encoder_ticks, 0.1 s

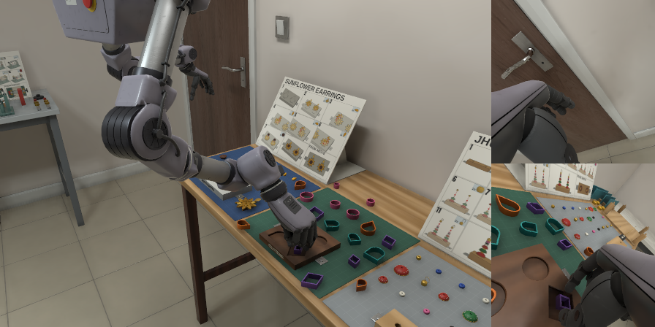R joints -43 12 102 -32 -62 107, 130 -433 37, 0 0 -100, 13 -99 0, 11, tips 15 28 124, 22 65 126, 5 43 72, -11 40 64, -27 38 58. L joints 21 19 73 22 -58 -7, 593 425 159, 0 0 -100, -100 0 0, 96, tips 15 12 123, 26 -105 124, 5 -106 125, -16 -106 122, -40 -102 103. Torso joints 631. Base. Camera -482 -837 614, 66 61 -44, 67 -74 -3
1553,2183,3205,1679,1340,3265,11,15,28,124,22,65,126,5,43,72,-11,40,64,-27,38,58,2290,2269,2876,2300,1386,1972,96,15,12,123,26,-105,124,5,-106,125,-16,-106,122,-40,-102,103,631,0,0,2048

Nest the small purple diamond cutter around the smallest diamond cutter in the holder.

1550,2210,3240,1714,1300,3266,15,15,25,124,22,68,126,5,43,73,-11,40,65,-27,38,59,2291,2269,2876,2299,1386,1972,96,15,12,123,26,-105,124,5,-106,125,-16,-106,122,-40,-102,103,631,0,0,2048
